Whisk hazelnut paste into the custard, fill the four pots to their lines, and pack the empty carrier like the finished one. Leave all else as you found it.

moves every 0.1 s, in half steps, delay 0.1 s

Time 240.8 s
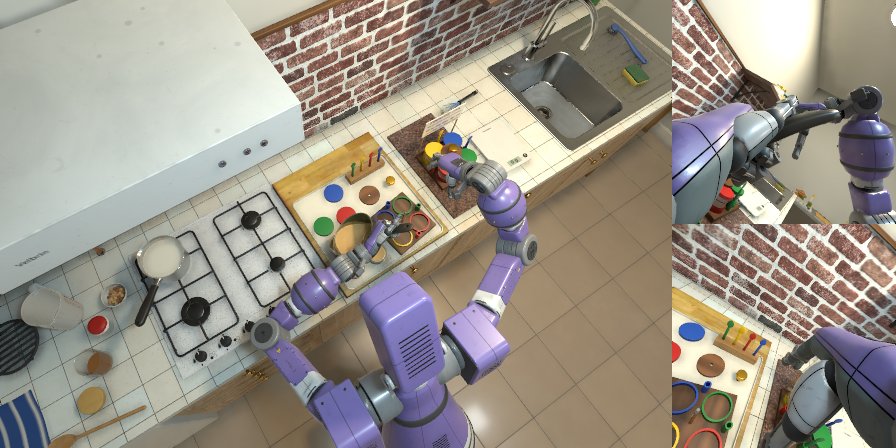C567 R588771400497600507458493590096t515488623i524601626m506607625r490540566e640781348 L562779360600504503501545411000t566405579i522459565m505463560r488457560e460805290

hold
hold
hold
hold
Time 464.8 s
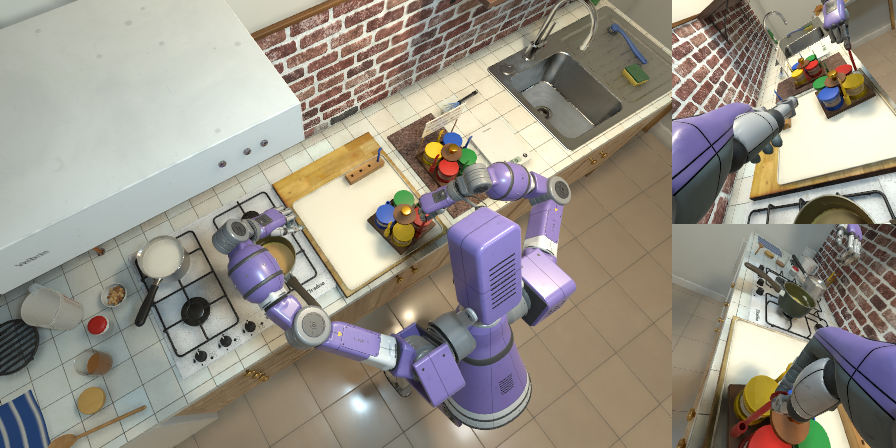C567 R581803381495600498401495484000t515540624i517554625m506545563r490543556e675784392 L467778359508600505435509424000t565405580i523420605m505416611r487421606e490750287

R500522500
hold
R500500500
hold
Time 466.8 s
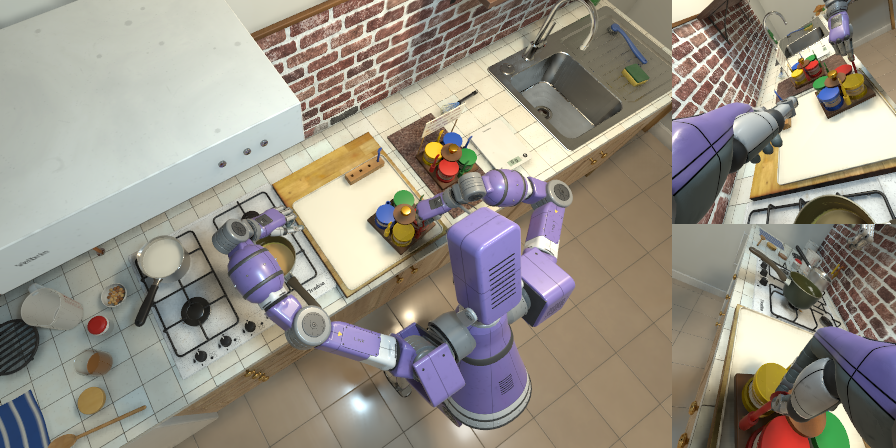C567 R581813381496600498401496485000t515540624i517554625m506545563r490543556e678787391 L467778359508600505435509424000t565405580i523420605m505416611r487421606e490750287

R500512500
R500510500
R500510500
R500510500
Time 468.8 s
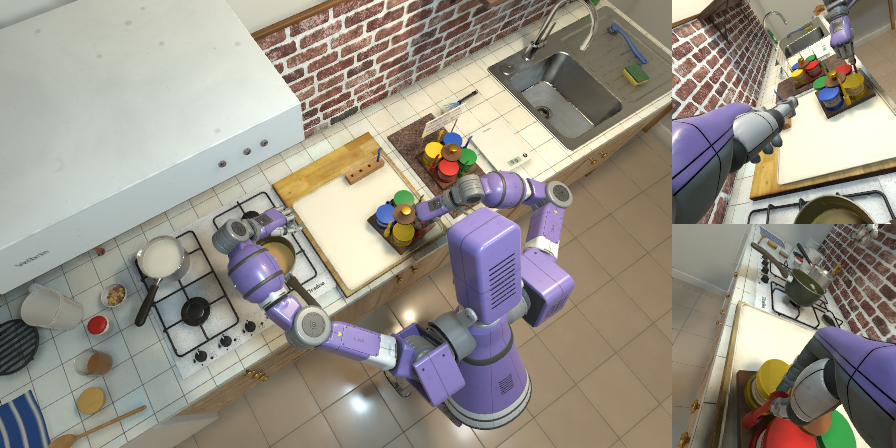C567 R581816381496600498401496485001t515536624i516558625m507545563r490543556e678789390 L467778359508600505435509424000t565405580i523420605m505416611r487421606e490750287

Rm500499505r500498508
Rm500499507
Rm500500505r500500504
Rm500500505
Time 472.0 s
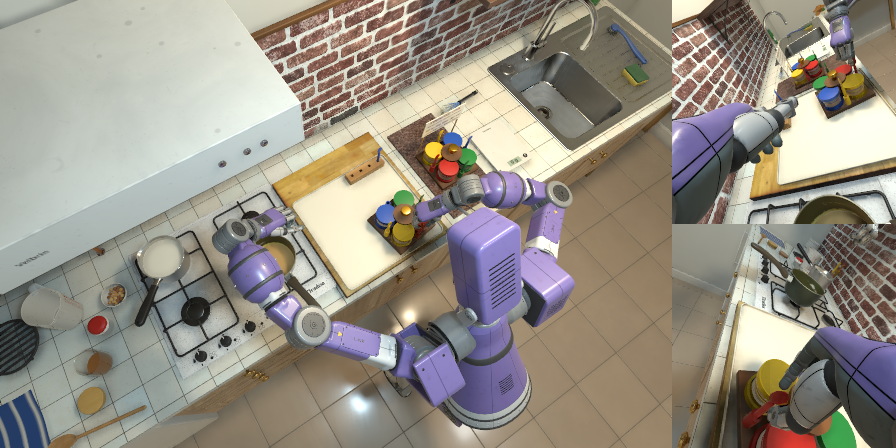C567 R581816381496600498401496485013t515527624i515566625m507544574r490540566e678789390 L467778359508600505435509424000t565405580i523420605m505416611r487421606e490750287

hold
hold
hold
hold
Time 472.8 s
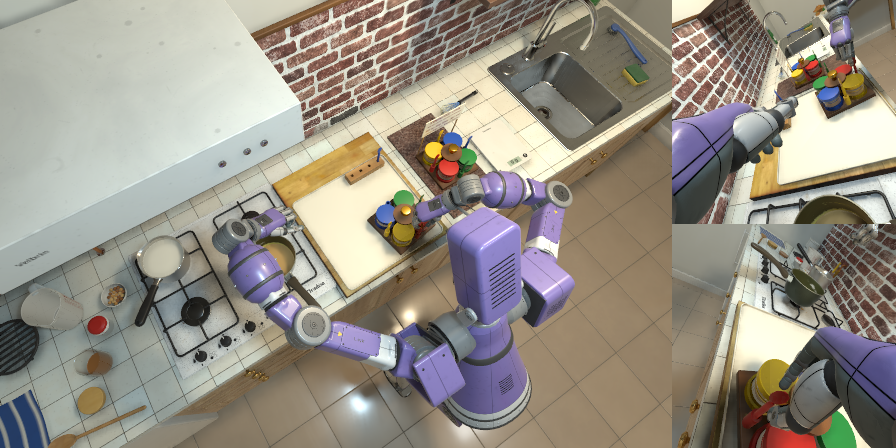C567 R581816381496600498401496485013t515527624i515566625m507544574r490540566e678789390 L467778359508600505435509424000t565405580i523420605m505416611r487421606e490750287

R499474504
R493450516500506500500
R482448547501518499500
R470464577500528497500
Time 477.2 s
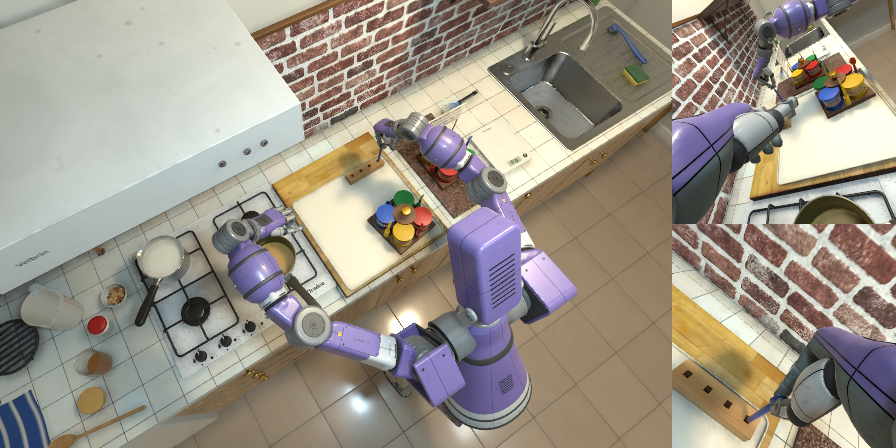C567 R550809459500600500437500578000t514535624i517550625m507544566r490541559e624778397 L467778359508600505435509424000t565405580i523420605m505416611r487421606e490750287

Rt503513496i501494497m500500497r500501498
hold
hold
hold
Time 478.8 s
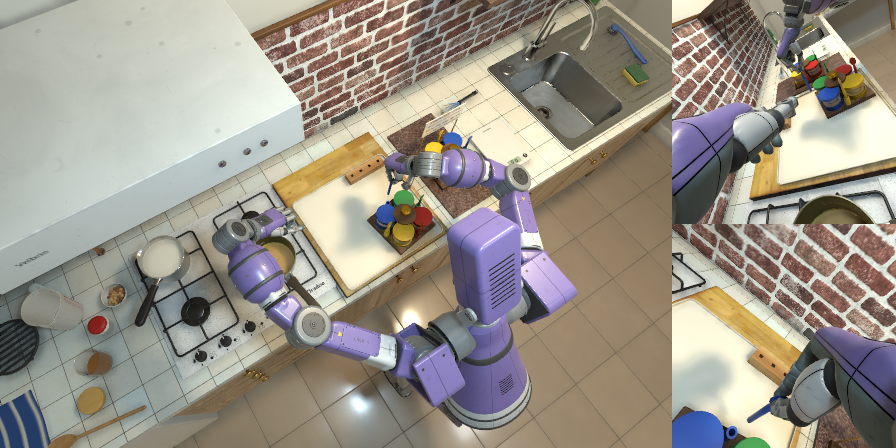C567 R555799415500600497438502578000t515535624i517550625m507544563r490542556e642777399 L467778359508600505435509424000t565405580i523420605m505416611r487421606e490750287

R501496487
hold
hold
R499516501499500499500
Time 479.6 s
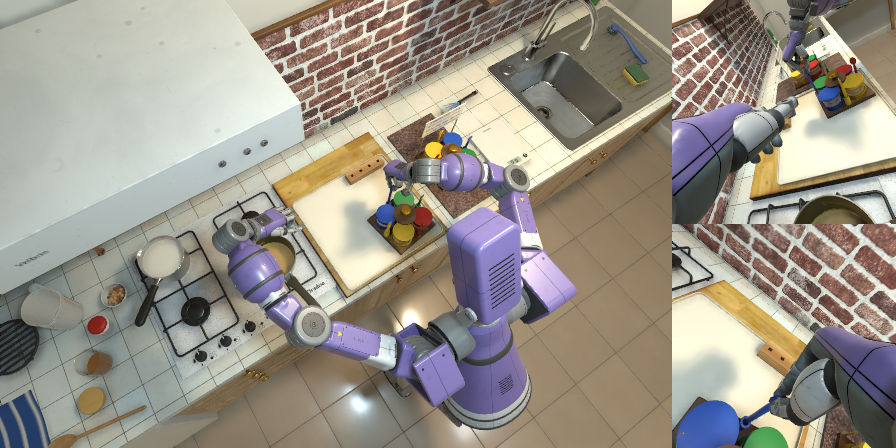C567 R555805412501600495438505578000t515536625i517550625m507545563r490543555e642779399 L467778359508600505435509424000t565405580i523420605m505416611r487421606e490750287

R500508500
hold
hold
hold
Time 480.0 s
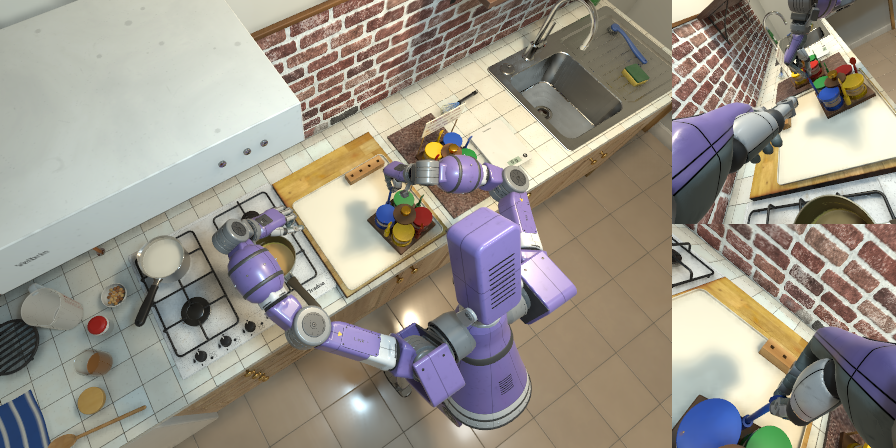C567 R555806412501600495438505578000t515536625i517550625m507545563r490543555e642780399 L467778359508600505435509424000t565405580i523420605m505416611r487421606e490750287

R500502500
R501506499
R501510499
R500512500
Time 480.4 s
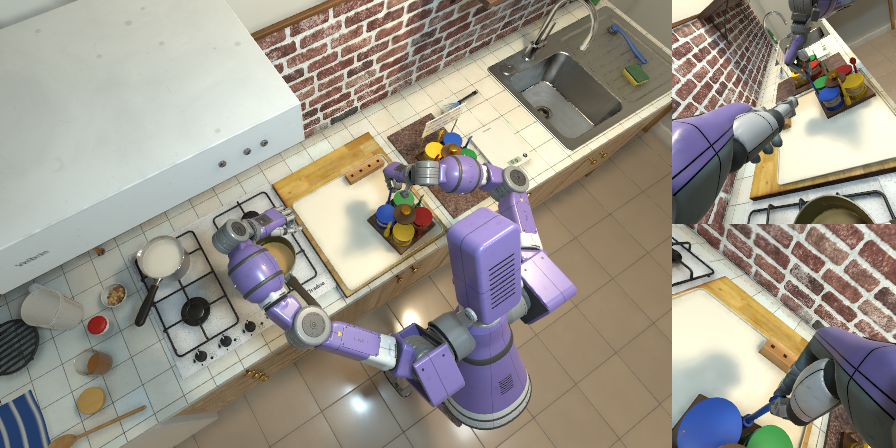C567 R556807412501600495438505578000t515536625i517550625m507545563r490543555e643780399 L467778359508600505435509424000t565405580i523420605m505416611r487421606e490750287

R500510500
R500510500
R500510500
R500512500
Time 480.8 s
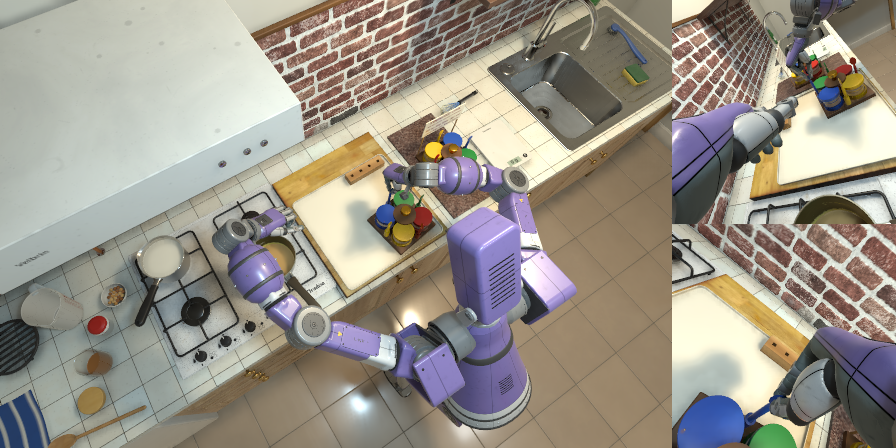C567 R555810412501600495438505578000t515536625i517550625m507545563r490543555e643782399 L467778359508600505435509424000t565405580i523420605m505416611r487421606e490750287

R500512500
R500510500
R500510500
R500510500
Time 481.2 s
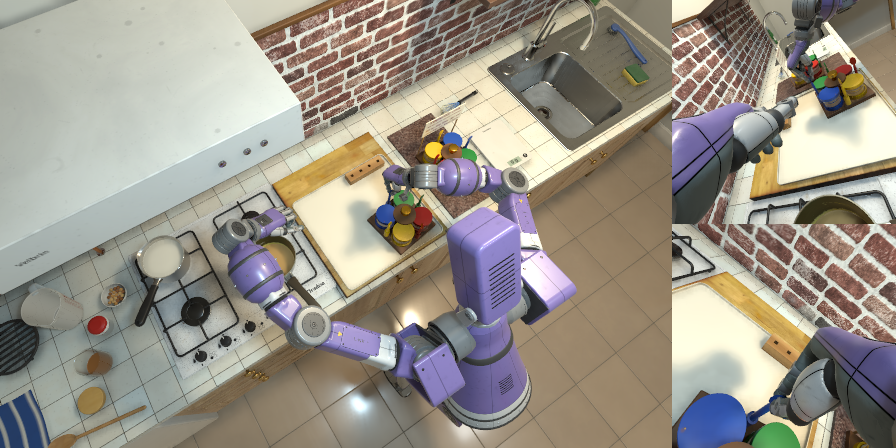C567 R555812412501600495438505578000t515536625i517550625m507545563r490543555e643783399 L467778359508600505435509424000t565405580i523420605m505416611r487421606e490750287

R500510500
R500510500
R500512500
R500512500
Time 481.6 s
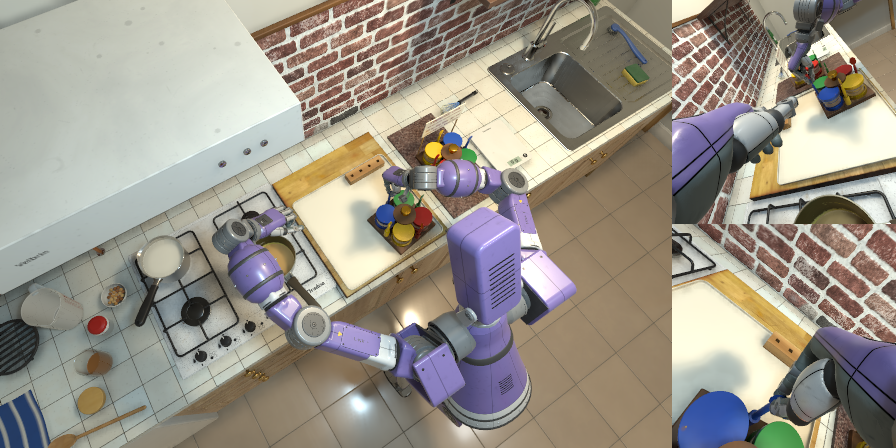C567 R555814412501600495438505578000t515536625i517550625m507545563r490543555e644784399 L467778359508600505435509424000t565405580i523420605m505416611r487421606e490750287

R500512500
R500510500e503498500
R500510500
R500508500
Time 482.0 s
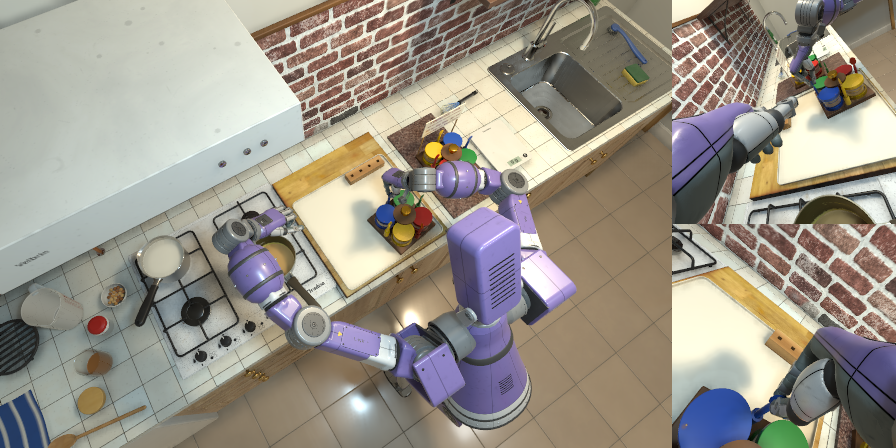C567 R555816412501600495438505578000t515536625i517550625m507545563r490543555e644785399 L467778359508600505435509424000t565405580i523420605m505416611r487421606e490750287

R500510500
R500500500
hold
hold
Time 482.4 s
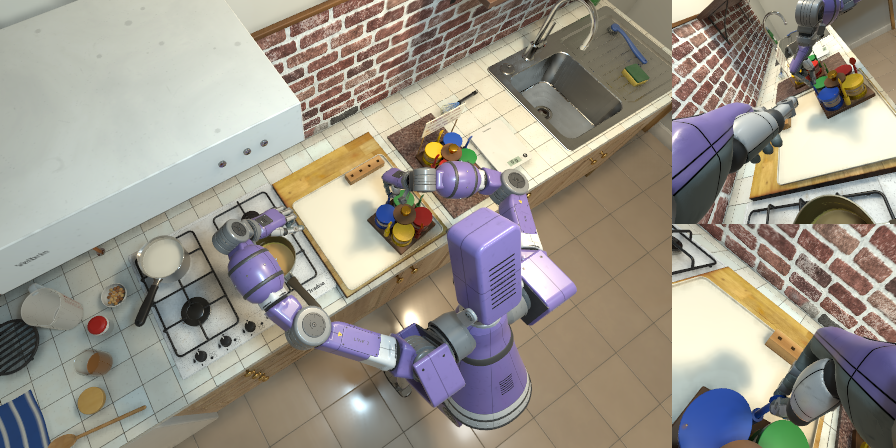C567 R555816412501600495438505578000t515536625i517550625m507545563r490543555e644785399 L467779359508600505435509424000t565405580i523420605m505416611r487421606e490750287

R500500500
hold
hold
Rt502508498i500497499
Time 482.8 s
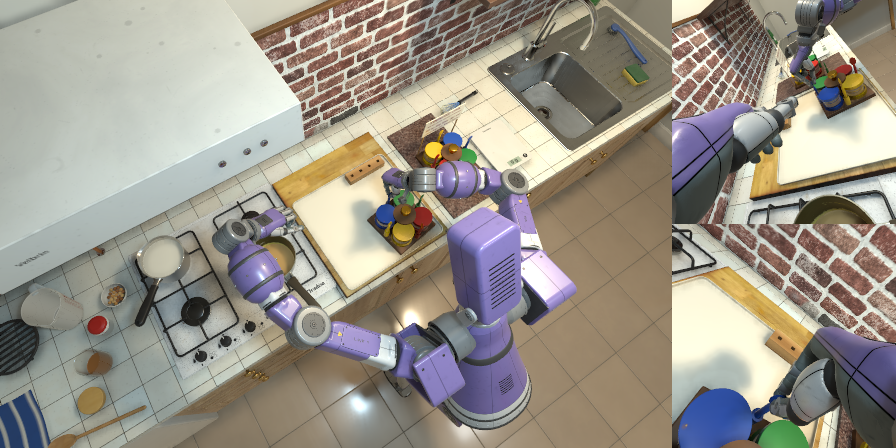C567 R555816412501600495438505578000t515536625i517550625m507545563r490543555e644785399 L467778359508600505435509424000t565405580i523420605m505416611r487421606e490750287

Rt500501500i500500501
Rt500499500i500501500
Rt500498500i500501500
Rt500498500i500501501
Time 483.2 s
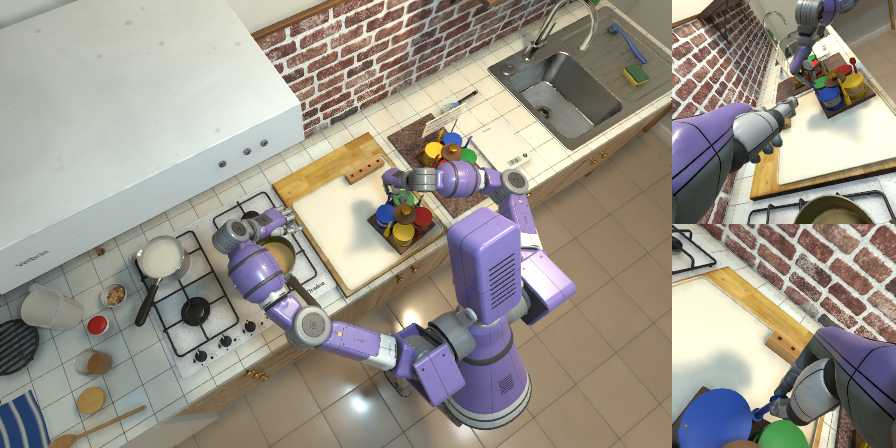C567 R555816412501600495438505578000t515535625i517552626m507545563r490543555e644785399 L467778359508600505435509424000t565405580i523420605m505416611r487421606e490750287

Rt501497500i500502501
Rt501493500i499509501m500499504r500499503
Rt500489500i498514500m500499506r500499505
Rt499492499i498513499r500499506
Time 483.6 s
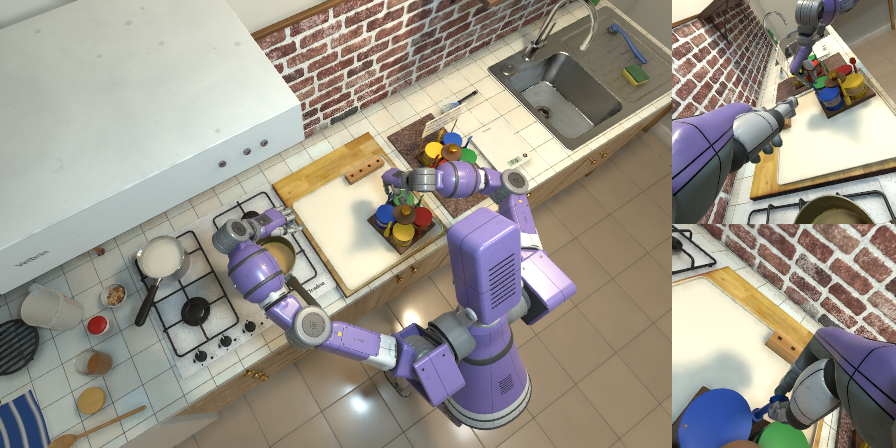C567 R555816412501600495438505578005t516530625i517556627m507544565r490543557e644785399 L467778359508600505435509424000t565405580i523420605m505416611r487421606e490750287

Rt500497499i499508498m500500506r500499505
Rt500502500m500500502r500499505
Rt500503500m499500502r500499504
Rm499500502r500499503
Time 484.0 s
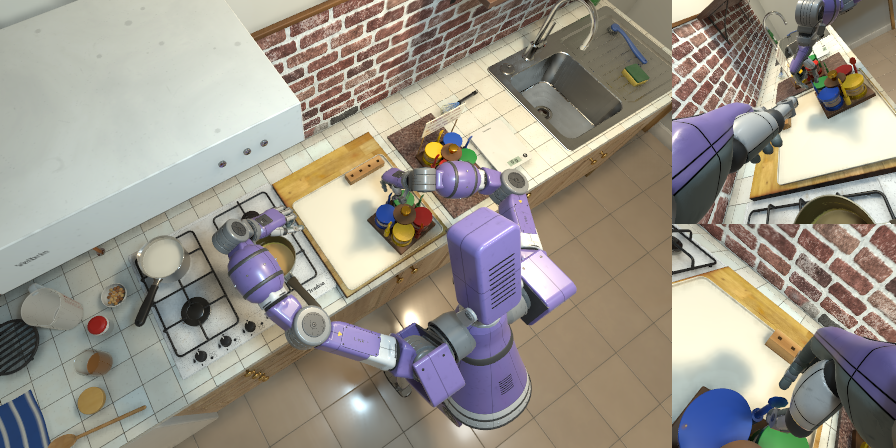C567 R555816412501600495438505578015t515525624i515566625m507544571r490541563e644785399 L467778359508600505435509424000t565405580i523420605m505416611r487421606e490750287

Rm500500503
Rt500501500m500500502
Rm500500502
hold
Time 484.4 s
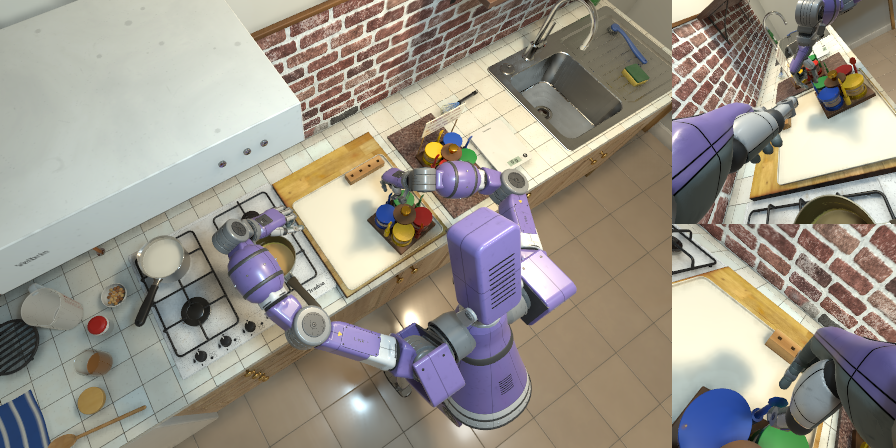C567 R555816412501600495438505578013t515527624i515567625m506544573r490540566e644785399 L467778359508600505435509424000t565405580i523420605m505416611r487421606e490750287

hold
R500476500
R504452501t500497500i500503500
R523438503501498501500t500491500i500508500
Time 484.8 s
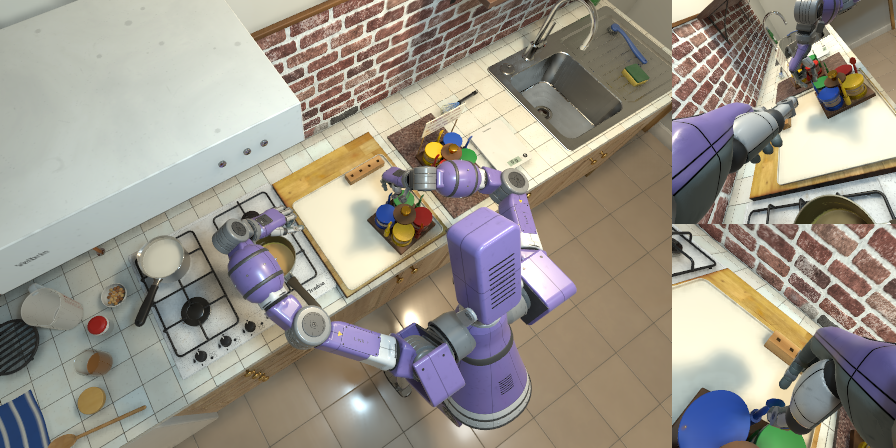C567 R555813412501600495438505578013t515527624i515567625m506543574r490540566e644784399 L467778359508600505435509424000t565405580i523420605m505416611r487421606e490750287

R547436506t500486500i500514500
R571440510504498501500t500483500i500517500
R584448512506498503500t500481500i500518500
R591452513506498503500t500481500i500518500e586484486
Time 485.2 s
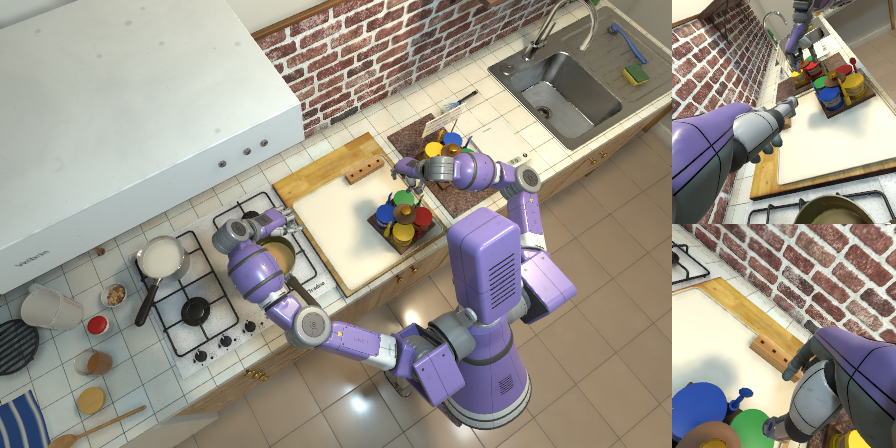C567 R566801414500600497436502577036t515512624i515583626m506544574r490540566e651779399 L467778359508600505435509424000t565405580i523420605m505416611r487421606e490750287

R591452513506498503500t500481499i500517499e586480480
R591452513504496501500t500485498i500514498
R588452513503496503500
R586454512503498503500
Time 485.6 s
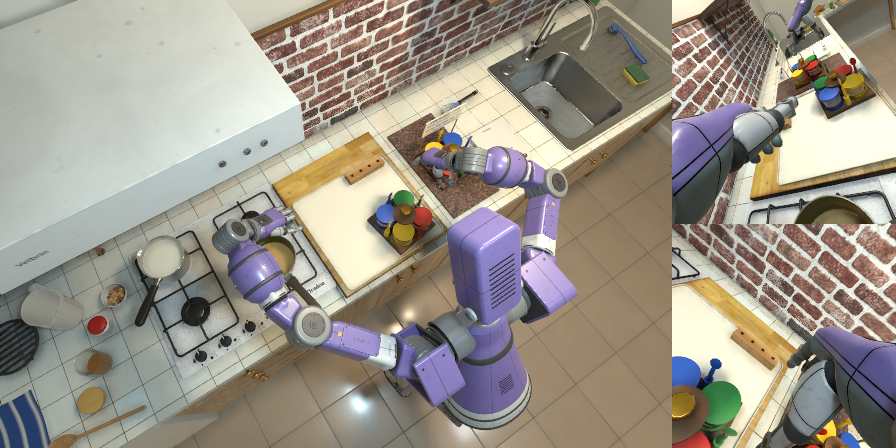C567 R585791417498600501435498576068t515490623i515604624m506544574r490540566e669775395 L467778359508600505435509424000t565405580i523420605m505416611r487421606e490750287

R582456513506498503500
R568464510t500499500
R550474506503498500500
R525486502
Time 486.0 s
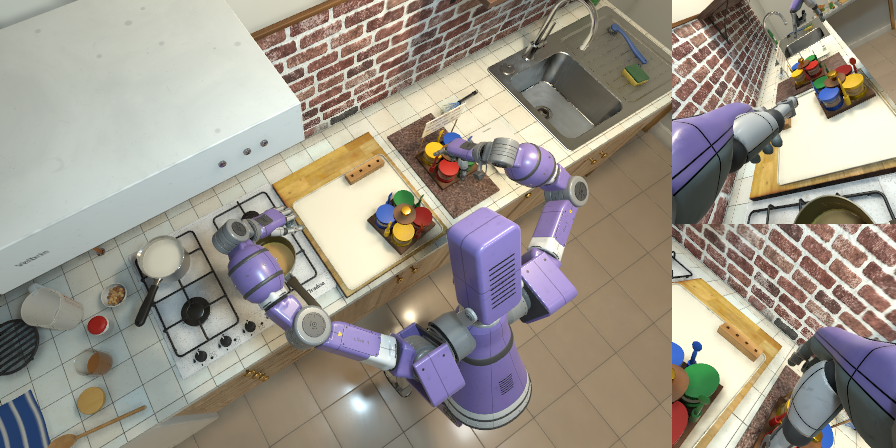C567 R601782419496600504434494575072t515488623i515606624m506544574r490540566e682774389 L467778359508600505435509424000t565405580i523420605m505416611r487421606e490750287

R507496501500500500500
hold
hold
hold
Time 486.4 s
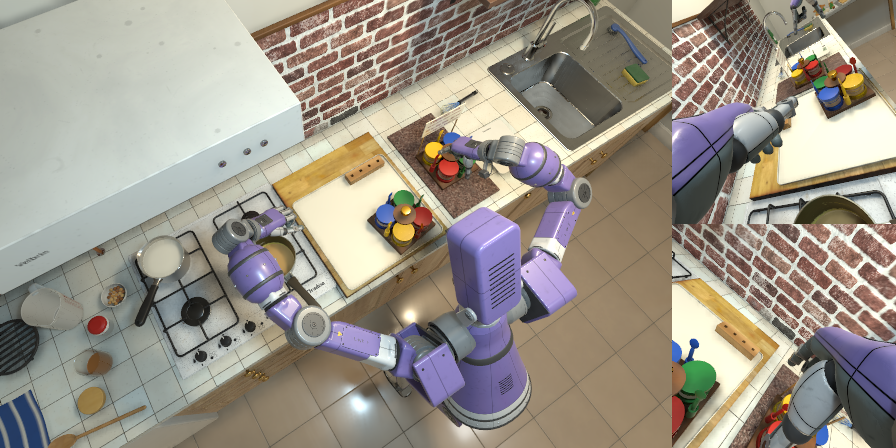C567 R603781419496600505434493574072t515488623i515606624m506544574r490540566e685774387 L467778359508600505435509424000t565405580i523420605m505416611r487421606e490750287

hold
hold
hold
hold
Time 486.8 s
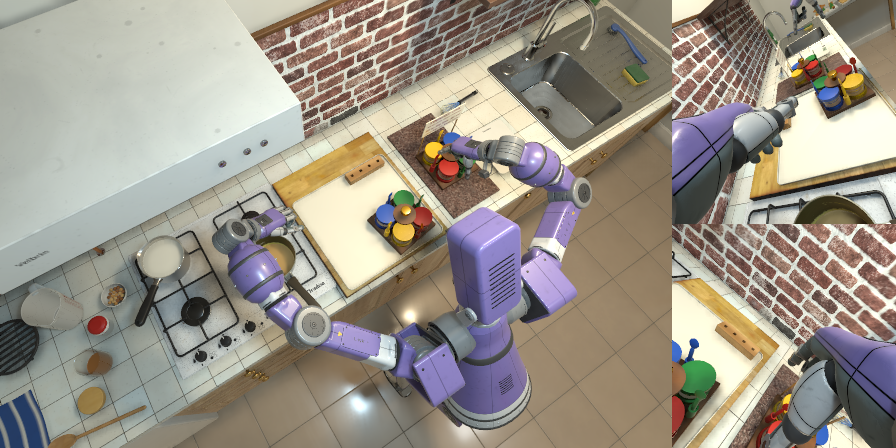C567 R603781419496600505434494575072t515488623i515606624m506544574r490540566e684774387 L467778359508600505435509424000t565405580i523420605m505416611r487421606e490750287

hold
hold
hold
hold
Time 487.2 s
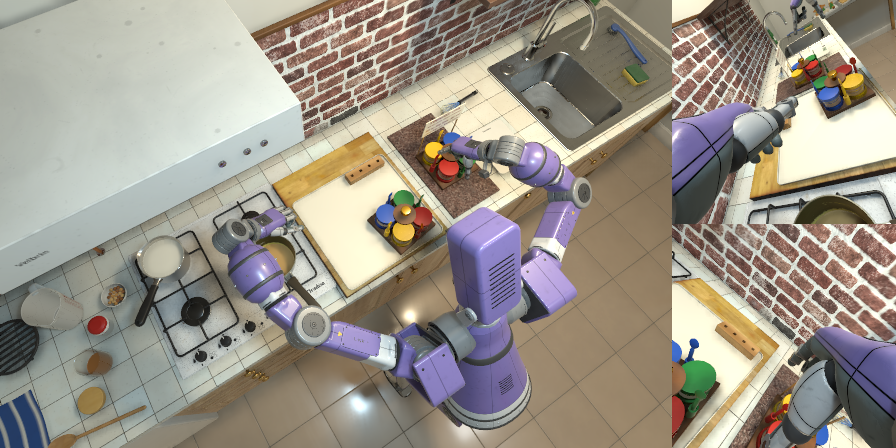C567 R603781419496600505434494575072t515488623i515606624m506544574r490540566e684774387 L467778359508600505435509424000t565405580i523420605m505416611r487421606e490750287

hold
hold
hold
hold
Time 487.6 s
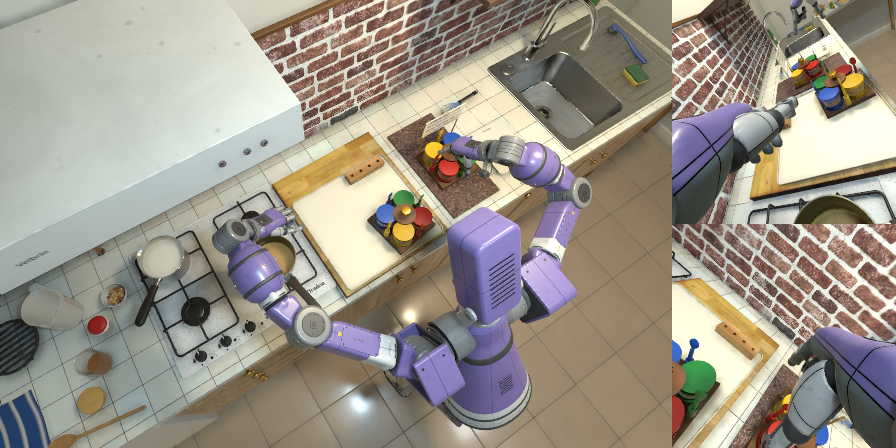C567 R603781419496600505434494575072t515488623i515606624m506544574r490540566e684774387 L467778359508600505435509424000t565405580i523420605m505416611r487421606e490750287

hold
hold
hold
hold
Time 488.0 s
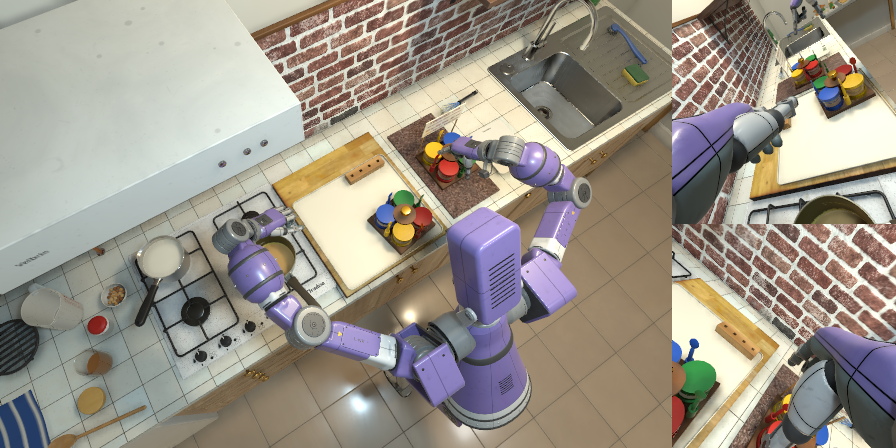C567 R603781419496600505434494575072t515488623i515606624m506544574r490540566e684774387 L467778359508600505435509424000t565405580i523420605m505416611r487421606e490750287

done
